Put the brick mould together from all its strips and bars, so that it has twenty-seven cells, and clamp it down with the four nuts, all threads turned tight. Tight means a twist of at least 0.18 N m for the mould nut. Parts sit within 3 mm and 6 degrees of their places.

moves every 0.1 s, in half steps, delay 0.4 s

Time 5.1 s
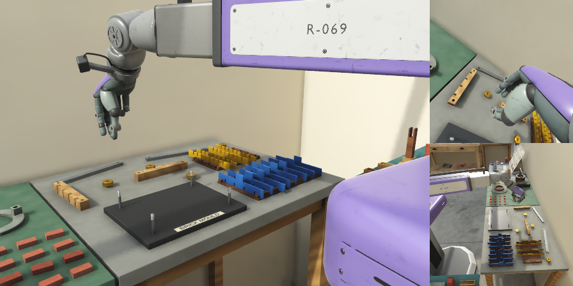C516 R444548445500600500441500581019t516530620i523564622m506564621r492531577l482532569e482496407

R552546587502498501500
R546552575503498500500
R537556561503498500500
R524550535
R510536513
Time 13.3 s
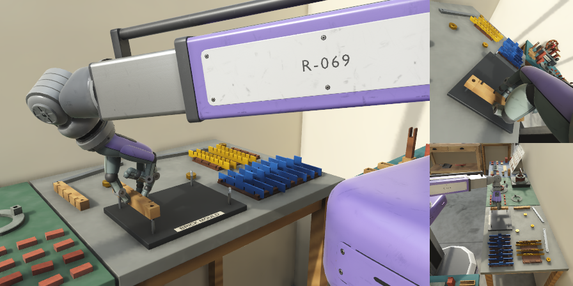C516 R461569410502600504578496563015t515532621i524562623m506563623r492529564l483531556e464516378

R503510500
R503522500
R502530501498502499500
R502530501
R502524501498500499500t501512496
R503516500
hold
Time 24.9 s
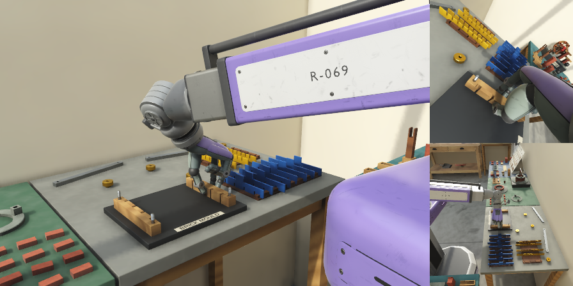C516 R495577438501600503578497563017t515531622i523563623m506563622r492529564l483531556e495522401

Rt500494500i500507500m500506500r500500504l500501505
Rr500502509l500499507
Rt500498500l500501509
R502496501r500501506l500501504
R502482501r500501503l500501503
R502466504r500501503l500501502
R501448518r499501503l500501506
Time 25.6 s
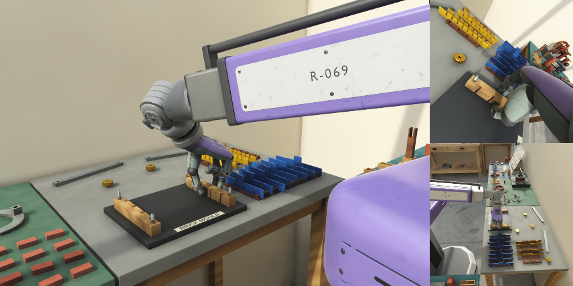C516 R495577438501600503578497563029t515525622i523570623m506569622r492529567l483531559e495522401

R501438541499498502500t500501500i501499500m500499500
R499456572t500505500i501496500m500496500
R498482596500498500500t500508500i500492500m500492500
R497498608498498499500t500511500i500490499m500490500
R499500607500496500500t500501500i500499500m500499500
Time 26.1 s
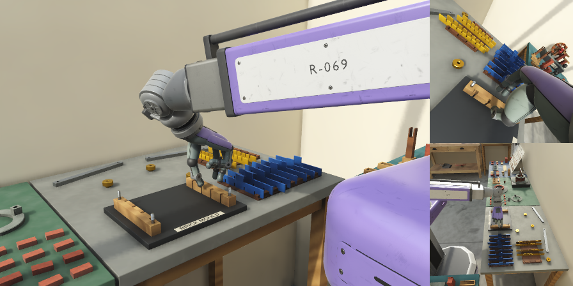C516 R495571440501600503578497563032t515524622i523571623m506571622r492531577l482532567e495517402

R499500607499496502500t501506498i499497499m500498499r500499497l500500499
R499498607t500501500i500499500m500498500r500500499l500501501
R498498609502498501500t500503500
R498500606502498501500t500502501m500497501
R499508597500496500500i500498500l500500501
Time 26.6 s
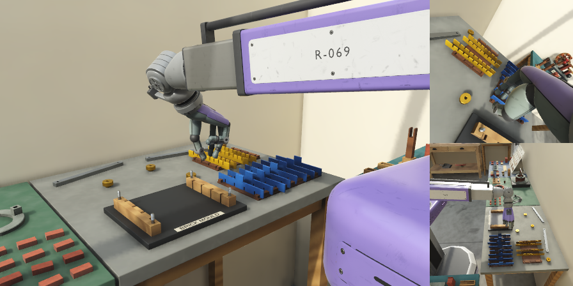C516 R495565463501600501576499565014t515533622i524563622m506562623r491531579l482532570e493512424

R500516583
R501522551i500498500
R500524523t500502499i500501500m500498499
R501518506t499500500i500499500m500499500
hold
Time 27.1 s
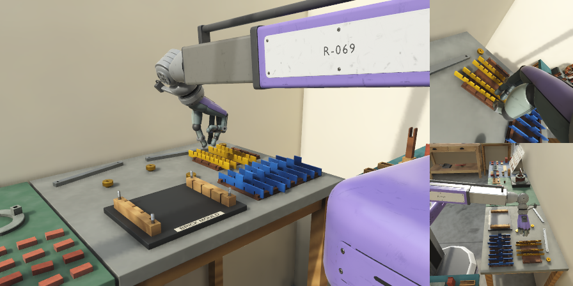C516 R494566491500600499575500566009t515536622i524561623m506559623r491532579l482532570e490513450

hold
Ri500499500m500501500
hold
hold
R501516498t500503500i500497499m500496500
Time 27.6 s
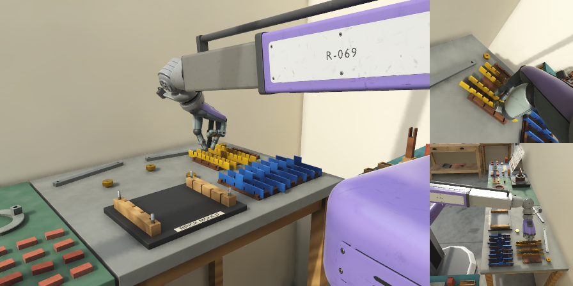C516 R494571498500600500574500567007t515537622i524560622m506558623r491532579l482532570e490517456

R501532498t500505500i500495499m500495500
R501536498m500495500
R503528500t500504500i500501500m500496500
R503516500t500503500i500499500m500497500
Rt500501500m500499500
Rt503518492i498490497m499490495r500499497l501500499
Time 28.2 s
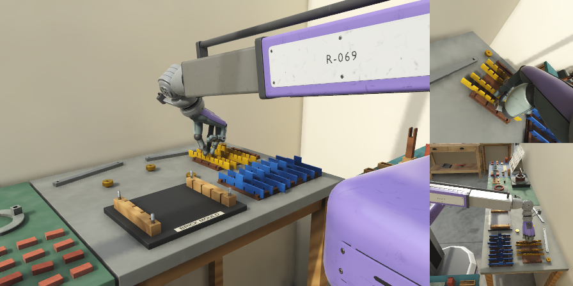C516 R493575498500600500574500567000t515540622i524555621m506555623r491532579l482532570e490520456

Rt506534479i496483493m498481488r501499496l502499496
Rt509543467i494478489m497475483
Rt508542468r500499496l502499496
R501496498i495478489r500499496l501499496
R501482498i494478489r500499496l501499496
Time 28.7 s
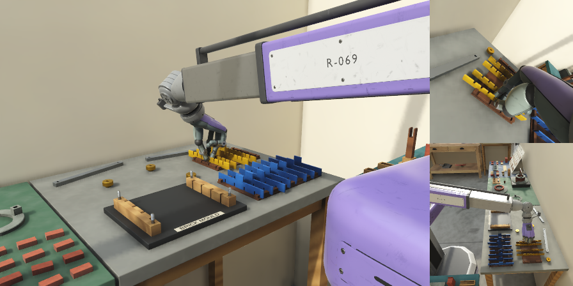C516 R494578498500600500574500567000t515540623i524554621m507554624r491531578l482532570e490524456

R503466500r500499496l501499496
R503446500r500499496l501500497
R503436500r500499496l501500497
R501444498r500499496
R502462497
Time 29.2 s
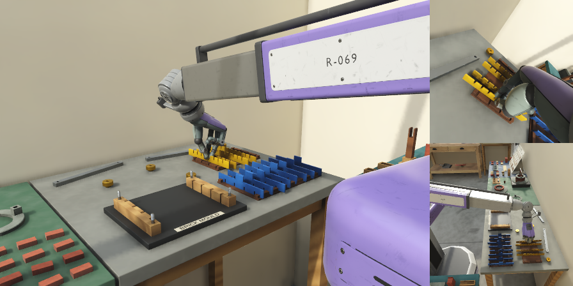C516 R493576498500600500574500567000t515542621i524553621m506553623r492530572l484530563e490523456

R503478500r500500496l500501499
R503490500
hold
Rt509541469r500500497l500500499
hold
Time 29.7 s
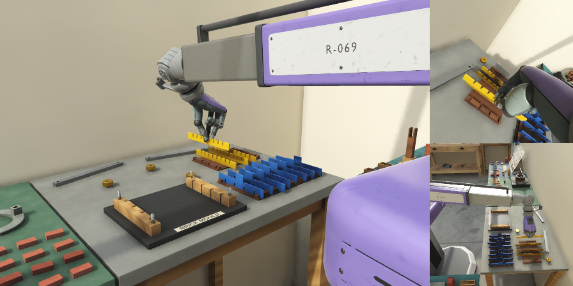C516 R493564498500600500574500567000t515542621i524553621m506553623r492528568l484530559e490512456

hold
B496500500
B483499500
B468499500
B459498500
B463498500
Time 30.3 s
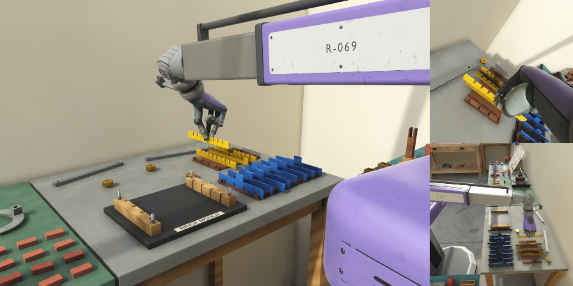C516 R493564498500600500574500567000t515542621i524554621m506553623r492528565l483531556e490511456

B475499500
hold
hold
hold
hold
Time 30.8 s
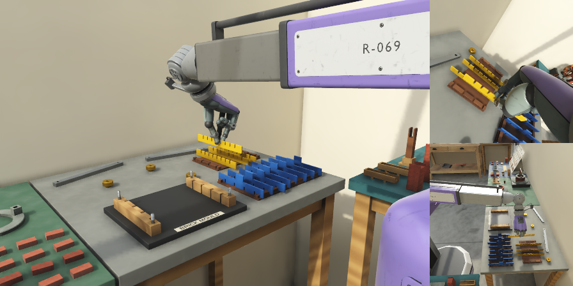C516 R502563485500600500574500567000t515542621i524554621m506553623r492528565l483531556e498511443

hold
hold
hold
R498498493500494500500
R492498484500486500500
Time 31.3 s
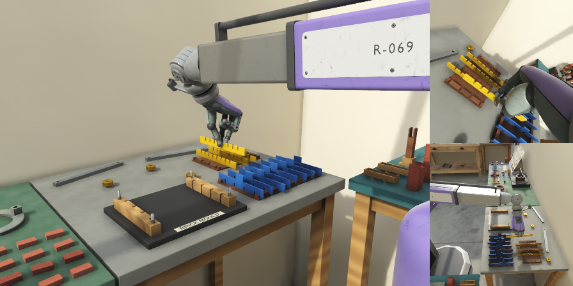C516 R503564484500600500574500567000t515542621i524554621m506553623r492528565l483531556e499511442

R486498472500478500500
R481498463503470500500
R477498458503464500500
R475496456502464501500t508541470m497475483r500500498
R474498455502462501500
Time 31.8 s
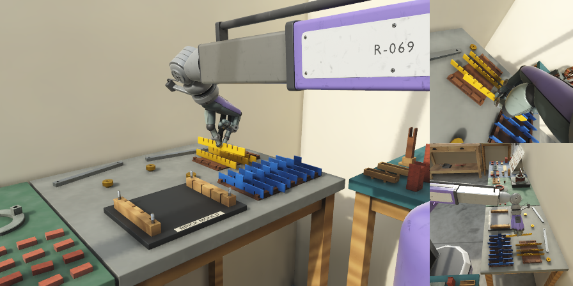C516 R502564482500600500571500570000t515542621i524554621m506553623r492528565l483531556e499511440

R474498455500462500500
R475498456500462500500
R475498456502462501500
R475498456502462501500
R475496456502462501500
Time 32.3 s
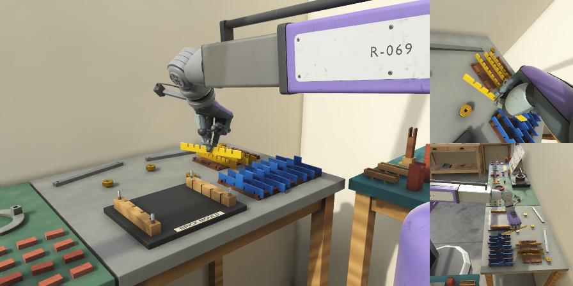C516 R495564472501600502547498588000t515542621i524554621m506553623r492528564l483531556e501511425

R474496455502462501500
R474498455502462501500
R475498456502462501500
R477498458502462501500
R475498456500464503500
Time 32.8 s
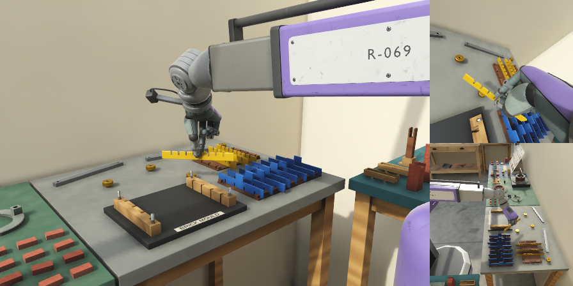C516 R487563460500600503511497599000t515542621i524554621m506553623r492528564l483531556e504511412

R474498455500462503500
R475498456502462501500
R477498458502462501500
R476498459500462503500
R474500458499462502500
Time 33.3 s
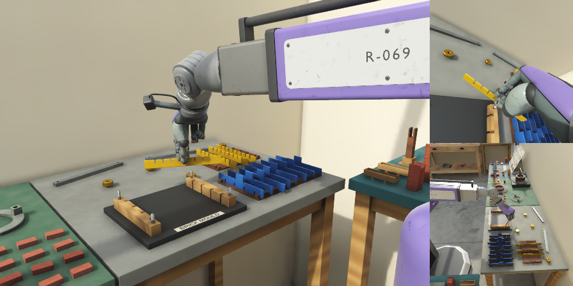C516 R480563448498600504477495597000t515542621i524554621m506553623r492528564l483531556e508512402

R477510460499466502500
R481520466500470503500
R490526477499482502500
R497526490500492500500
R501518498
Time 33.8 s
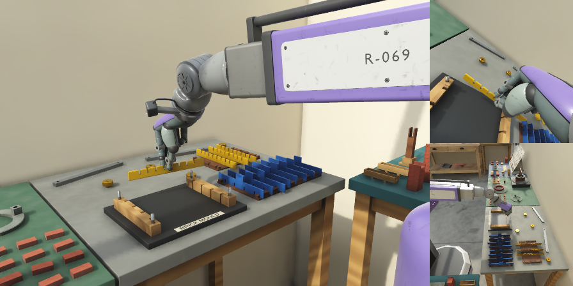C516 R473564437496600505445494584000t515542621i524554621m506553623r492528564l483531556e510512396

R502508501
hold
hold
hold
R503500500499498502500
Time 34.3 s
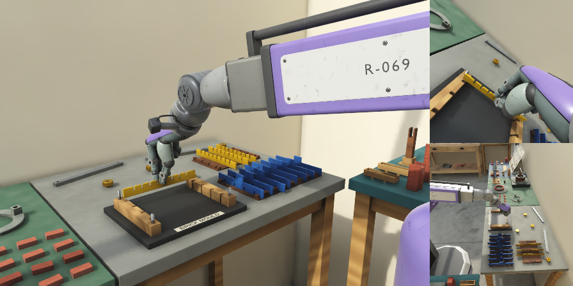C516 R470570433496600505436494577000t515542621i524554621m506553623r492528564l483531556e511517395

R504502501
R504504501500498503500
R503506500
R503508500
R502510501
R503514500
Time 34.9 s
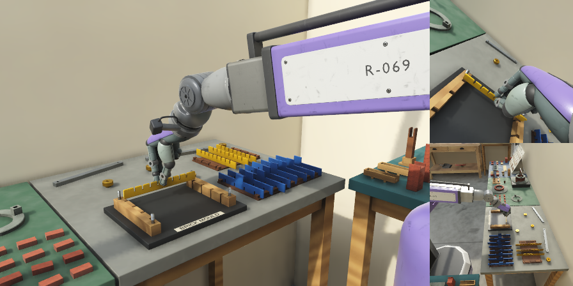C516 R470570433495600504435494576000t515542621i524554621m506553623r492528564l483531556e511517395

R503516500
R503516500
R502514501
R503508500
R503502500
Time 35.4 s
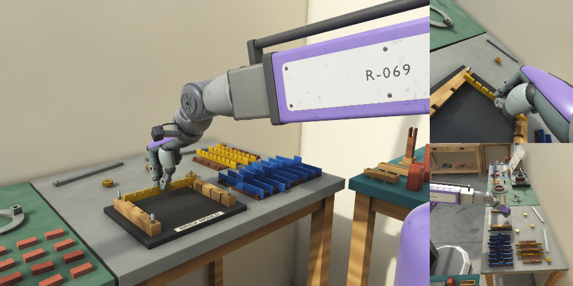C516 R470574433494600504435493576000t515542621i524554621m506553623r492528564l483531556e512520395

R503500500
hold
hold
Rt503523488i497489495m498486492r500500499
R502498501t500499500i500499500m500499500r500500501
Ri500501500m499501500r499500500
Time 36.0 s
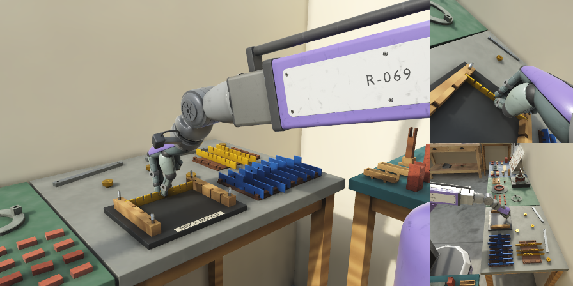C516 R470576433494600504435493576000t515542621i524554621m506553623r492528564l483531556e512523395

Rr500500499
Rt500501499i500501500m499501499r500500499
R503498500t500500499i500501500m500501499
Rt500496499i500504501m500505499r500500501l500500501
Rt500492500i500509502m500508500r499501505l500500505
Ri500507501m500506500r499501505l500499507
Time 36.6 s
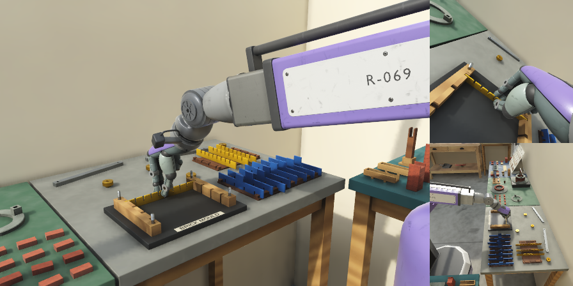C516 R470576434494600504435493576001t515539622i524555621m507555623r492528565l483531556e512523395

Rt500496501i500503501r499503507l499501507
R501492498r500502507l500501505
R501476498r500501507
R504458505500504500500t500501500l500502506
R511444518498512499500l500501506
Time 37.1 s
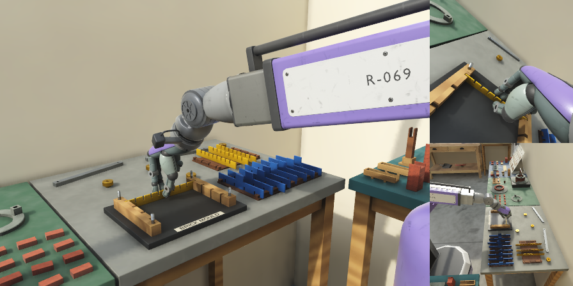C516 R470576434494600504435493576015t515533622i524563623m506562623r492529569l483530560e512523395

R516446532498522499500r500501501
R521468546500530497500
R522490554501536498500
R525498556500538500500
R523498555498538499500
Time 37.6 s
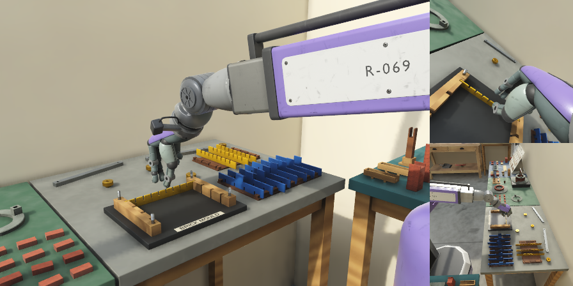C516 R471569435495600504438493578015t515532622i524563623m506563623r492531577l482532569e511516396

R525498556498538499500
R523498555498538499500
R525500554500538497500
R523500555500538497500
R523498555500538500500
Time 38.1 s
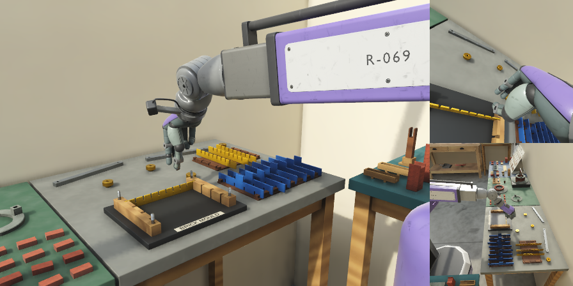C516 R477565448497600504464495593015t515533622i524563623m506563623r492532578l482532570e509513403

R523498555500538500500
R525498554498538499500
R526498555498538499500
R525498556500538500500
R523498555500538500500
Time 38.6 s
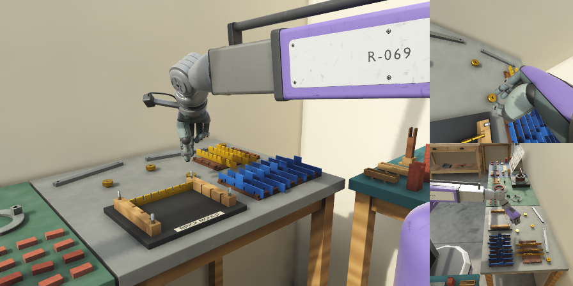C516 R483565463499600503498497600015t515533622i524563623m506563623r492532578l482532570e504513415

R525498556498538499500
R526498555498536499500
R525498554500536500500
R525498554500538500500
R525498554497538500500
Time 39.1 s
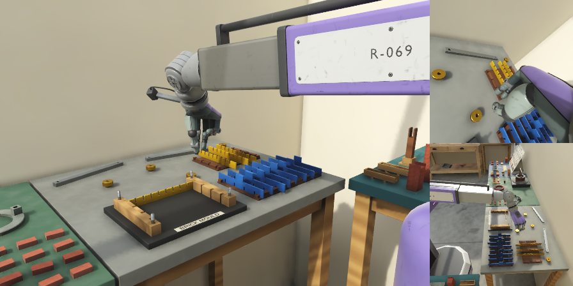C516 R489565477500600502532498595015t515533622i524563623m506563623r492532578l482532570e499513429

R525500554497536500500
R523508550500534500500
R520516543500528500500
R512524524500516500500
R507522508500506500500
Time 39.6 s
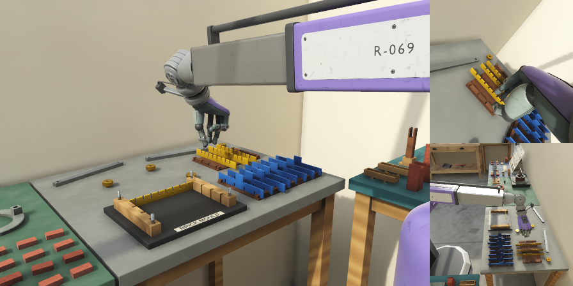C516 R495565492500600500562500578015t515533622i524563623m506563623r492532578l482532570e495513447

R503514500
hold
R501500498500500500500
R503498500
hold
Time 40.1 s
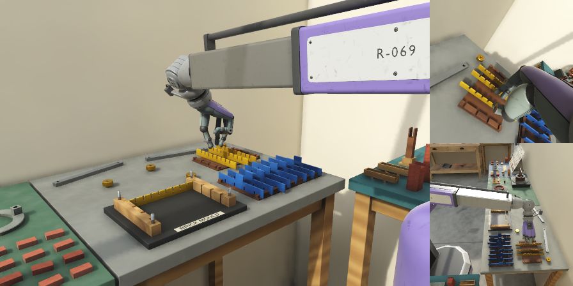C516 R499570500500600500577500564015t515533622i524563623m506563623r492532578l482532570e494517459

hold
R501514498t500503500i500496499m500498500
R503530500t500505500i500494499m500496500
R503534500t500505500i500496499m500496500
R503528500t500505500i500499500m500496500
R501516498502502501500t500505500i500498499m500496500
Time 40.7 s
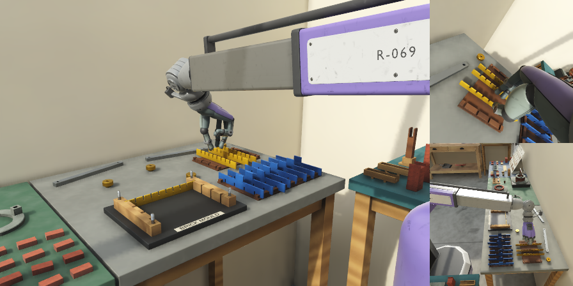C516 R499571500500600500577500564015t515533622i524563623m506563623r492532578l482532570e494518459

Rt500504500i500495499m500495500
Rt500505500i500496499m500495500
Rt500500499i500505501m500501500
Rt502518492i498500500m499493496r500499498l500500499
Rt505533479i497490496m498483490r500499496l501499497
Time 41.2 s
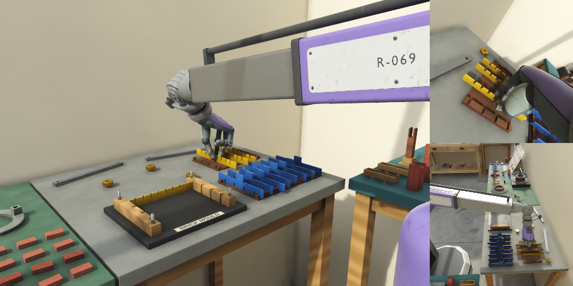C516 R499578500500600500577500564002t515540622i524557622m506556623r492532578l482532570e494524459

Rt507541470i496479491m498477485l501499496
Rt507538472m498476485r500499496l502499496
R503494500t506536474i497478491r500499496l502499496
R503482500r500499496l501500496
R503466500i498477490r500499496l501499496
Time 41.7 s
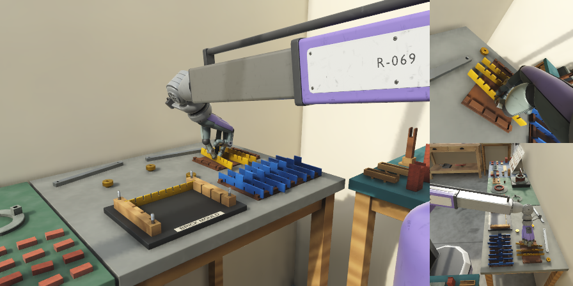C516 R499578500500600500577500563000t516545620i523558622m506555623r492531576l483531568e493524459

R501446498i499476490m499479487r500499496
R501436498t504536474r500499496l500500497
R501446498i497478490r500499496
R503460500
R503480500i498477490r500500496l500501498
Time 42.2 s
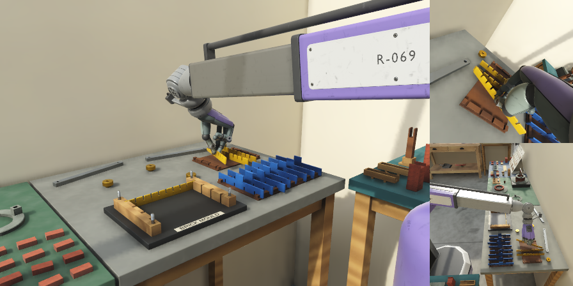C516 R499575500500600500577500563000t517545620i521559622m506553622r492530572l484530562e494521459

R503490500
Rt503536474i499476490m499480487r500500497
Rt502536474r500500497
hold
hold
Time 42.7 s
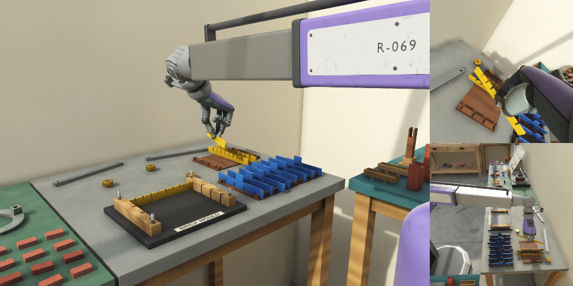C516 R499564500500600500577500563000t517545620i520559622m505552622r492529566l483531558e494511459

R499498492500492500500
R496496482500486500500
R492496467501478498500t501536475i497477491
R489498459502470497500
R489498452502464497500
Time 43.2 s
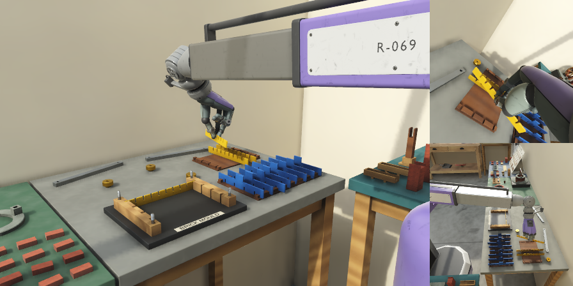C516 R499564500500600500577500564000t517545620i522559622m506553622r492529564l483531557e494511459

R489498449503462500500i496481492m498478485
R489498449503462500500
R486498449503462500500
R486498449504462498500t502536475i501476490
R487498448504462498500
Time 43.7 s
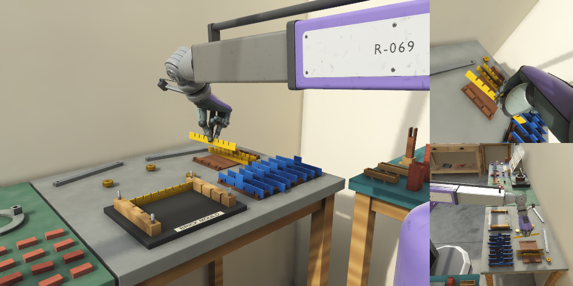C516 R496563491502600502559497581000t515544621i524556621m506554623r492529564l483531557e496512447

R489498449503462500500
R487498448503460500500t501537474i497481492
R489498449503460500500
R489498449503462500500t501537474i495485494
R489498449504462501500i493492497m497474483
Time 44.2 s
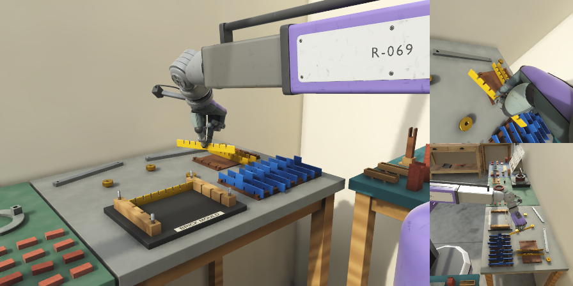C516 R492563479503600505531494595000t516544621i522557622m506553622r492529564l483531557e501512429

R487498448504462501500t513532479i495495498m497471481
R489498449503462502500t520529480i497491495m496470483
R489498449502462501500t520525482i498491495m497475485
R489498449502462501500t520524484i499494497m497476487
R489498449504460501500t515490507i504517507m499495498r499501501l501500503
